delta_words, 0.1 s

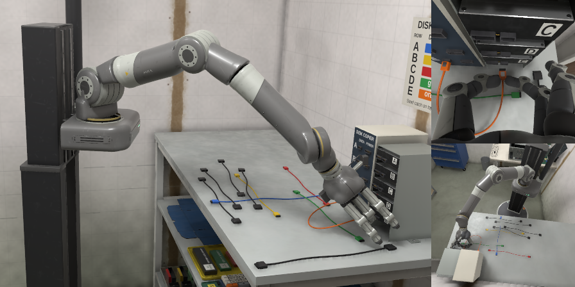R 440 560 1390, 63 76 18, 28 0 -96, 7, tips 0 -17 158, 30 94 176, 0 14 161, -30 95 176. Base. Camera 613, 1 26 97, 100 -5 0

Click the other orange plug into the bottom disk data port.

R right 3 down 1 away 1 tipnear 2 cw 1 tipleft 1 close 7t500509494i500501500m500485492r500501500 B500500500
